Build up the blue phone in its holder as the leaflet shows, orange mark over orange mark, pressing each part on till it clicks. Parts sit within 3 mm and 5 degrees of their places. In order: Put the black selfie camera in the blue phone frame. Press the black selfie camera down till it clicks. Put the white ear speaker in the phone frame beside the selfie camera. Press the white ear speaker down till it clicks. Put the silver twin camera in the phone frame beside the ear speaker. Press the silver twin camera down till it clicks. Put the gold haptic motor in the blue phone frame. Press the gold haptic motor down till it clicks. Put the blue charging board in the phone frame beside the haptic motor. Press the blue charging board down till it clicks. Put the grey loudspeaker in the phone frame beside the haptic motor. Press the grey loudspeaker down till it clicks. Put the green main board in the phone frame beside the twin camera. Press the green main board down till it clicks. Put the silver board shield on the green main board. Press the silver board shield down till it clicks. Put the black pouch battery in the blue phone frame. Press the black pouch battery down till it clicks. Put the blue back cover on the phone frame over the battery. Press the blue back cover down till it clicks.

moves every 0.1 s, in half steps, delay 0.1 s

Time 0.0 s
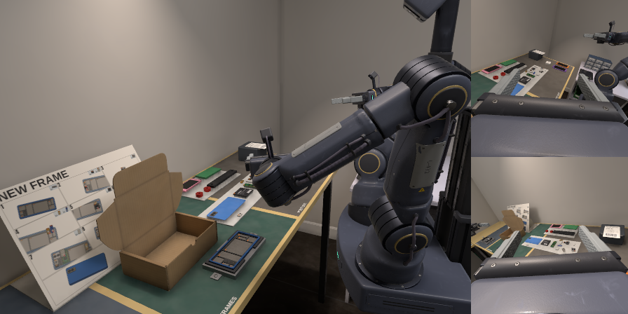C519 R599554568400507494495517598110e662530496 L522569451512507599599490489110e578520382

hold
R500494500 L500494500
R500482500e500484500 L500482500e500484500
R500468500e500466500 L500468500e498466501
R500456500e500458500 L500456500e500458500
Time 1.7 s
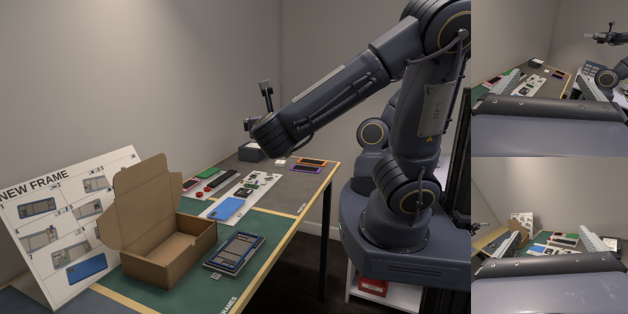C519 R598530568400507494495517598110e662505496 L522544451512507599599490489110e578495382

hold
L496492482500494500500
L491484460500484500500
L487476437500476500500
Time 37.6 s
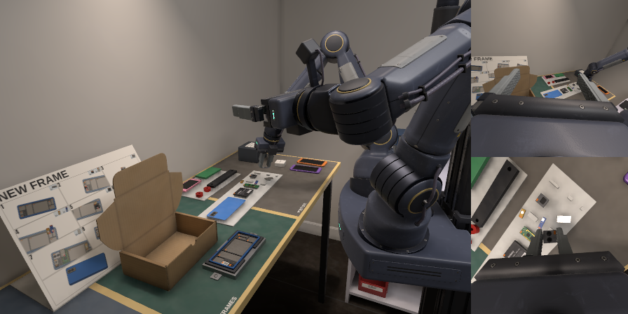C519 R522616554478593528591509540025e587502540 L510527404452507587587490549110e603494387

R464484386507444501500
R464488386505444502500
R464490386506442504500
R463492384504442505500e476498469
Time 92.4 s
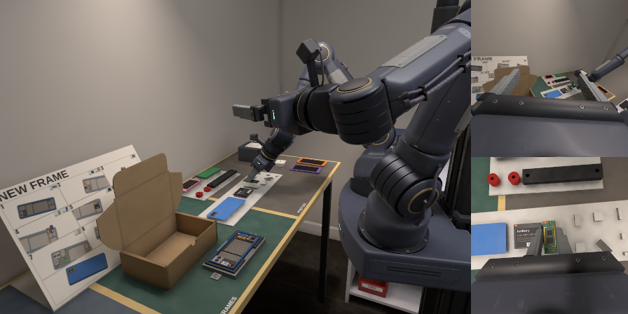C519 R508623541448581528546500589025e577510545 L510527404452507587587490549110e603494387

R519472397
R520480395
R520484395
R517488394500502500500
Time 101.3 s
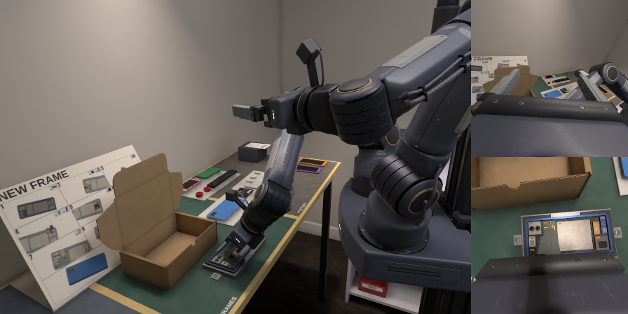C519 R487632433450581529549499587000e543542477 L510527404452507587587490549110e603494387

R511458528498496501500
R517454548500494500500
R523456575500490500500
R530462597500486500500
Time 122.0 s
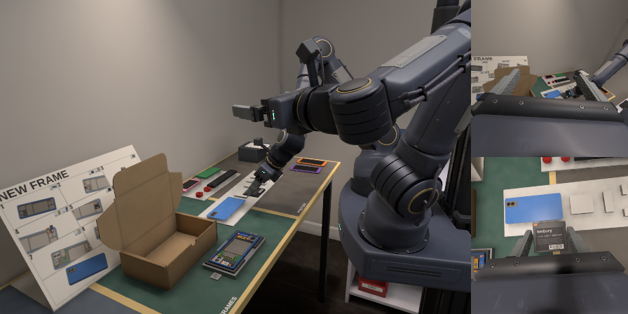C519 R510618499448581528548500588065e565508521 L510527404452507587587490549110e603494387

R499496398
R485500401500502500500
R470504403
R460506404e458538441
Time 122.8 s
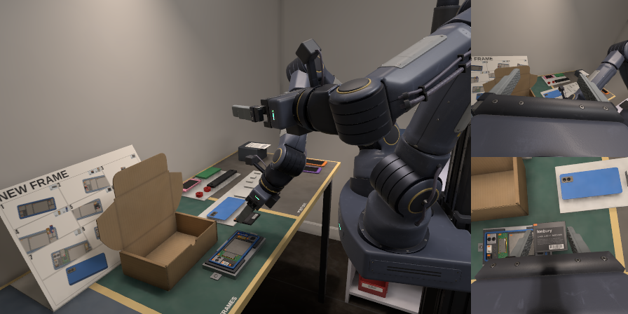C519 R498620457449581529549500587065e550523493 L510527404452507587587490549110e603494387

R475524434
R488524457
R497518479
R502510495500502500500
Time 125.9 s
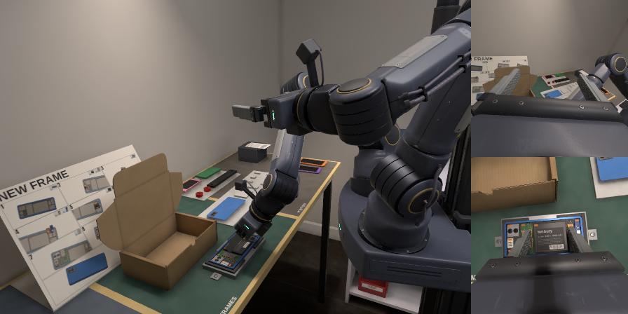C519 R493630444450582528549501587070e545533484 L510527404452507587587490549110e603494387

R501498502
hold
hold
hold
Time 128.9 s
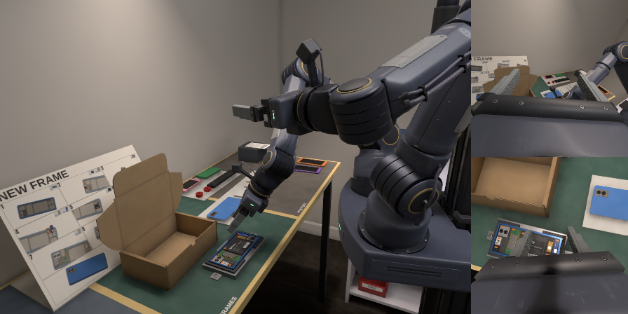C519 R490622461442582503506500600076e551519513 L510527404452507587587490549110e603494387

R493498581500436500500
R494504579500440500500e533490577
R495504563498450501500e525494550
R493502546499464503500e513514558
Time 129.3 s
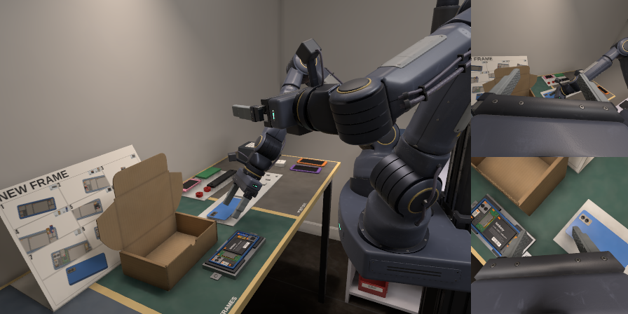C519 R489622478447582477461500592085e558517530 L510527404452507587587490549110e603494387

R493502537501470502500e505540589
R497506535500470500500e504564609
R496504538500470500500e511580615
R495508545500464500500
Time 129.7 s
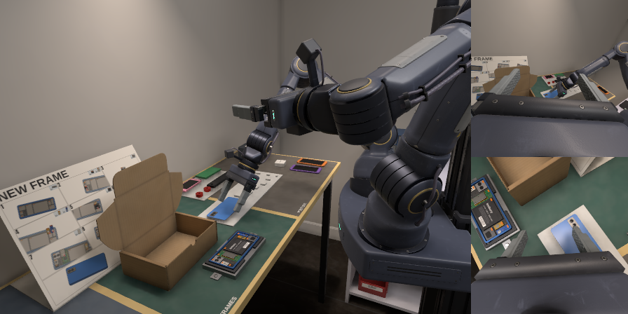C519 R487623487453581465441500580085e560529552 L510527404452507587587490549110e603494387

R495510554501456502500e525634619
R493512559499452503500e527642600
R493514554498458501500e519616562
R495514540498466501500
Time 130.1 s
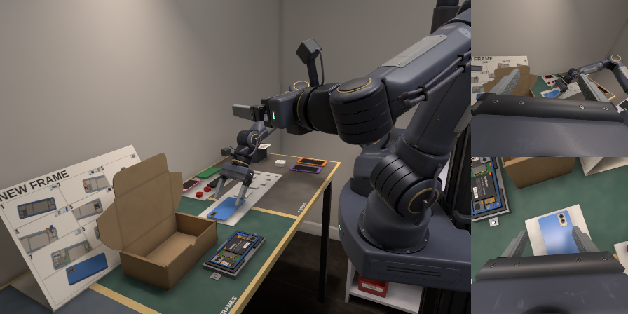C519 R485626498466581452419501558085e565556572 L510527404452507587587490549110e603494387

R498512523501480502500
R501510511501490502500
hold
hold
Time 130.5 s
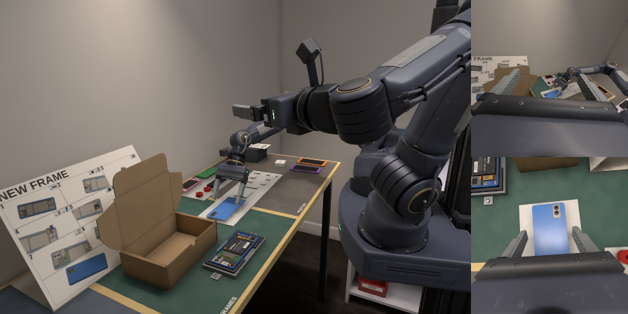C519 R485629503473581448411500546085e565562574 L510527404452507587587490549110e603494387

hold
R503510501
R504518503
R501520502
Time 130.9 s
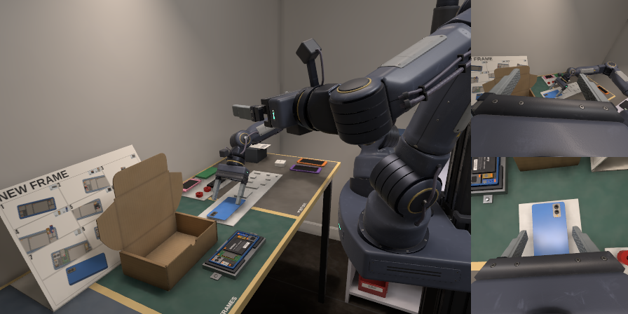C519 R485630503473581448411500546085e565563574 L510527404452507587587490549110e603494387

R500516500
R502512499
R503508501
R503504501
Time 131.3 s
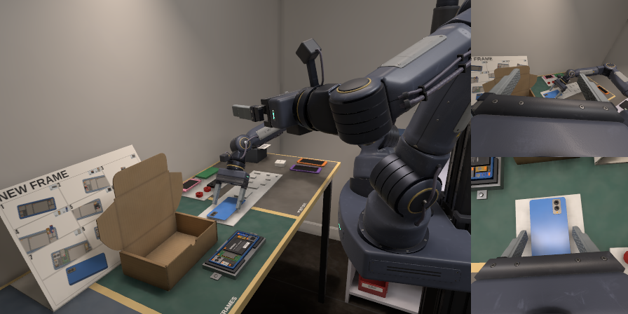C519 R485634504473581448411500547085e565565574 L510527404452507587587490549110e603494387

hold
R502500499500500500487
hold
hold
hold
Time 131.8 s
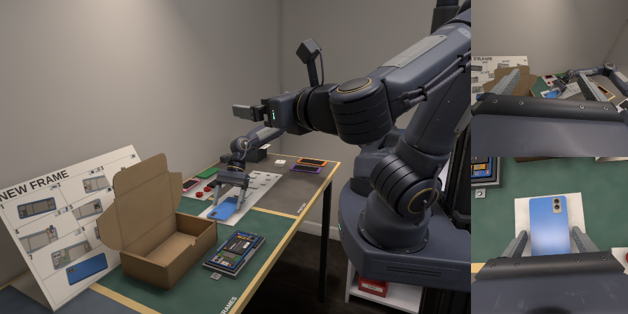C519 R485634503473581448411500547085e565565574 L510527404452507587587490549110e603494387

hold
hold
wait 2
R502490499
R503480496
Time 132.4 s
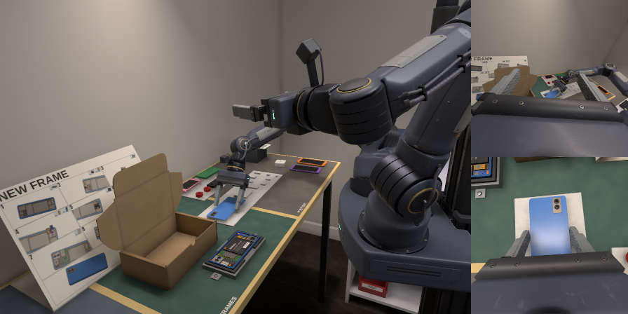C519 R485634503473581448411500547075e565565574 L510527404452507587587490549110e603494387

R510468484
R520460472
R543462461
R569466451
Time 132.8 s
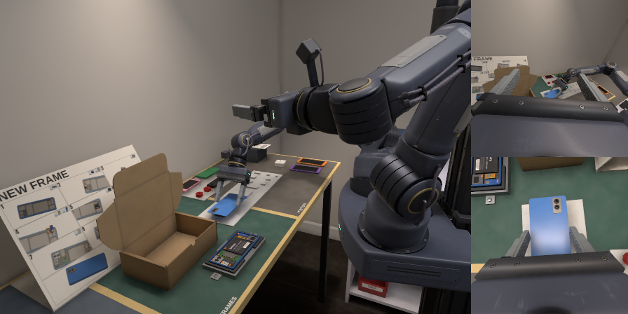C519 R488627499473581448412500547075e566558574 L510527404452507587587490549110e603494387

R585472450500502500500
R586480453
R586486453
R584488448
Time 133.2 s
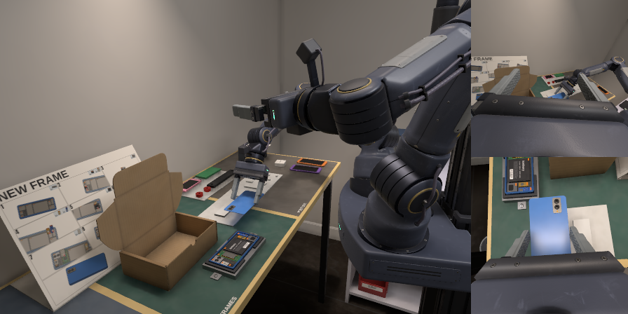C519 R506622489472581449412500548075e571544573 L510527404452507587587490549110e603494387

R576488436
R558490427
R521494416500502500500
R482496413
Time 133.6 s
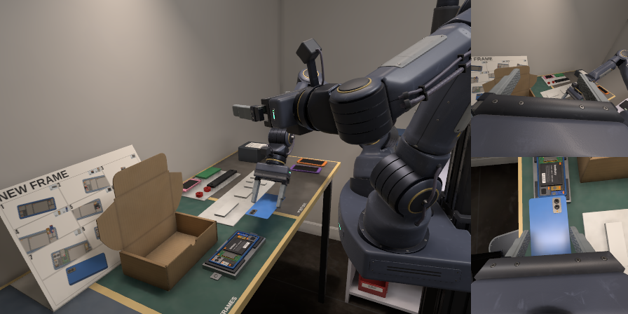C519 R520620474472581448412500548075e566531561 L510527404452507587587490549110e603494387

R452498416
R438502428
R429504432
R427504438500502500500
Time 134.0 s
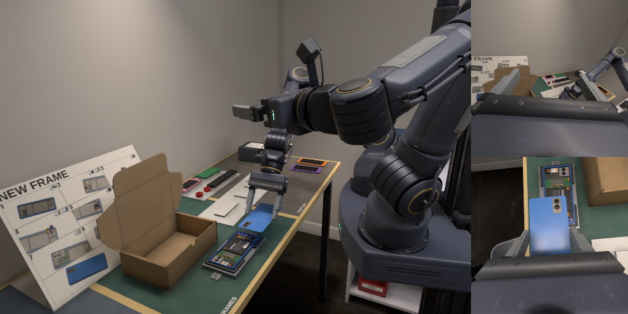C519 R509620456472581449412500548075e552536547 L510527404452507587587490549110e603494387

R430508434
R436514433
R458518447
R480520463
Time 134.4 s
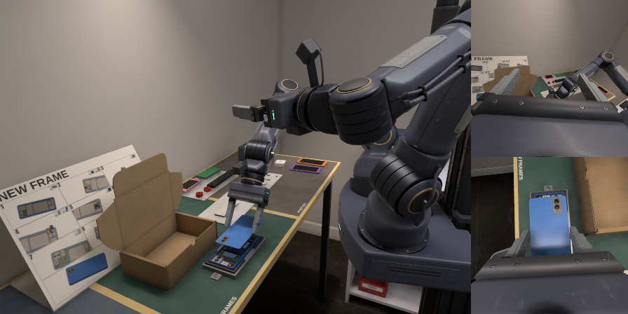C519 R494623442472581449413501549075e541545535 L510527404452507587587490549110e603494387

R496514482499502503500
R502508495
R502504499
R501500502
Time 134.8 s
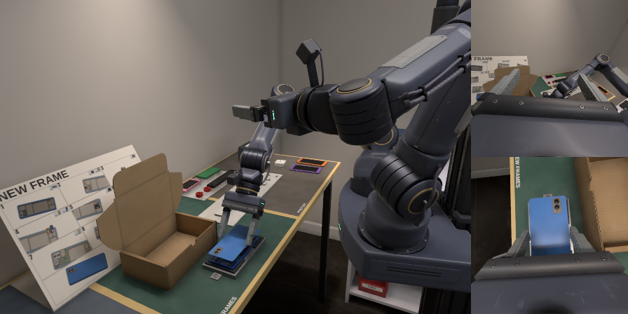C519 R492627438471581449413500550075e540545532 L510527404452507587587490549110e603494387

hold
hold
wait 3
R502498504
hold
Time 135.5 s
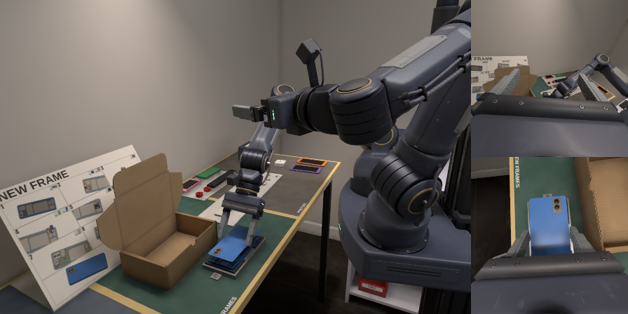C519 R492627438471581449413500549075e540545532 L510527404452507587587490549110e603494387

hold
hold
R503508501
R504516500498500501500
R503518501
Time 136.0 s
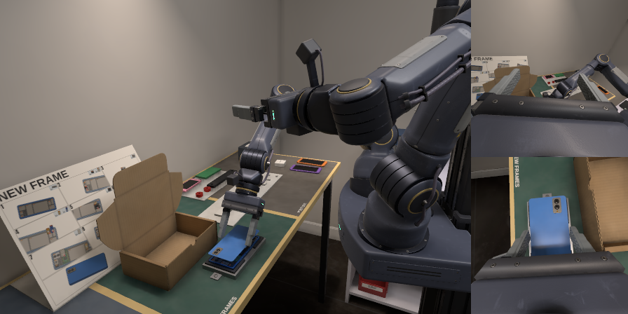C519 R492628438471581449413500550075e539546532 L510527404452507587587490549110e603494387

R503514501
R503508501
R503504501
hold
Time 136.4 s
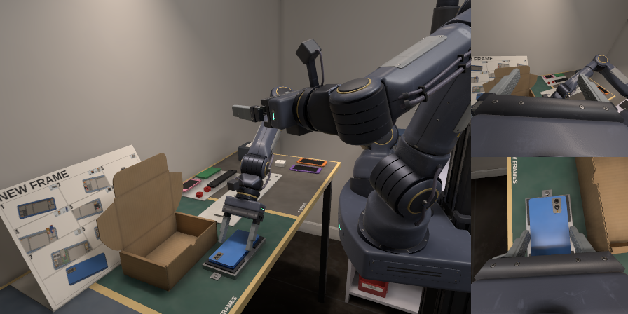C519 R492631438471580448413500549075e539547531 L510527404452507587587490549110e603494387

R503500501500500500510
R501498502500500500505
hold
hold
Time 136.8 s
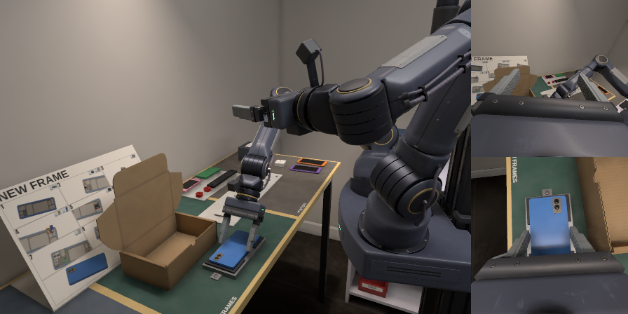C519 R492631438471581449413500549085e539547531 L510527404452507587587490549110e603494387

hold
hold
R503498501
R503492501
R503486501
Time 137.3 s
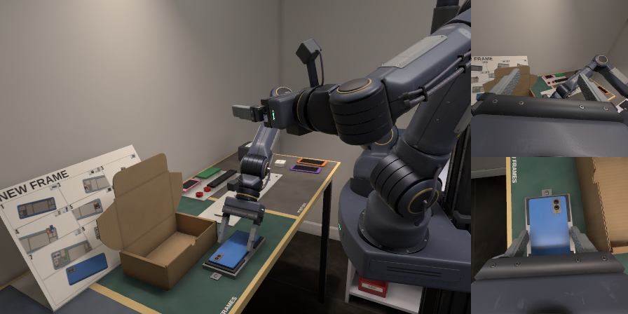C519 R492631438471581449413500549080e539547532 L510527404452507587587490549110e603494387

R503488501
hold
R503498501
hold
R503498501500500500460
R503498501500500500460
R500498500500500500460
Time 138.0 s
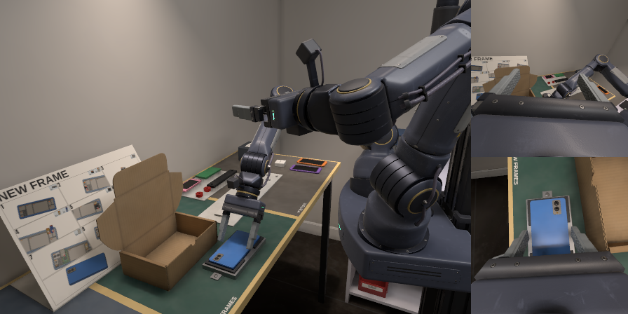C519 R492629438471581449413500549080e539547532 L510527404452507587587490549110e603494387

hold
R502498499500500500466
hold
hold
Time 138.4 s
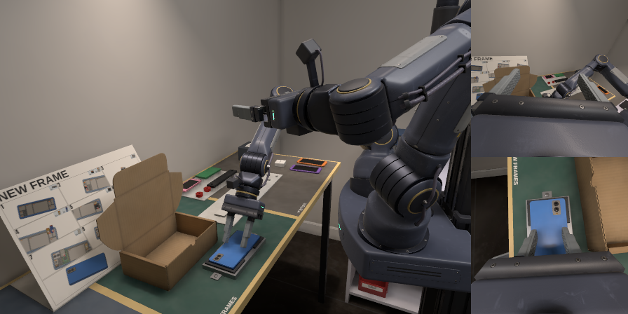C519 R492629438471581449413500549040e539547532 L510527404452507587587490549110e603494387

hold
hold
R503500501
R503504501
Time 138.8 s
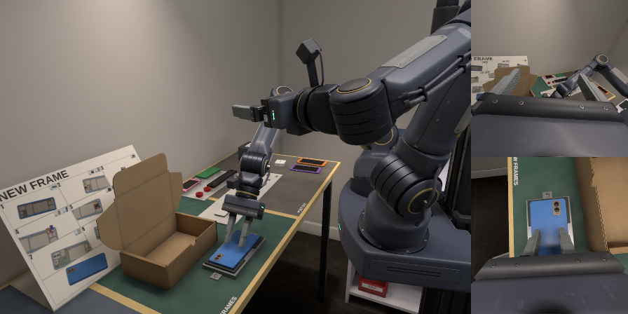C519 R492629438471581449413500549033e539547532 L510527404452507587587490549110e603494387

R503508501
R503512501
R502514504
R504516503
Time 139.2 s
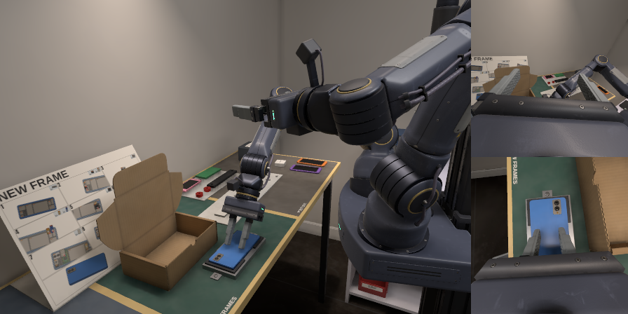C519 R492630438471580448413500549033e539547531 L510527404452507587587490549110e603494387

R504520503
R504522503
hold
R501514502
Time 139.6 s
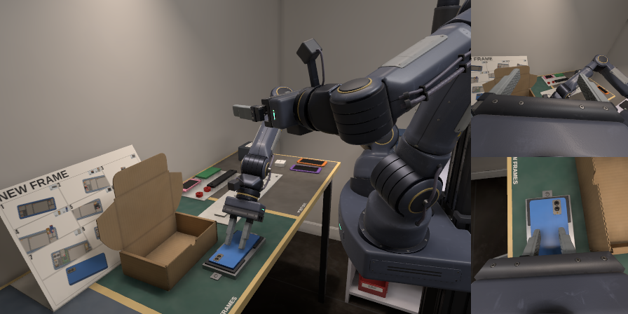C519 R492631438470580448413500549033e539547531 L511527404452507587587490549110e603494387

R501508502
R501504502
R501500502
hold
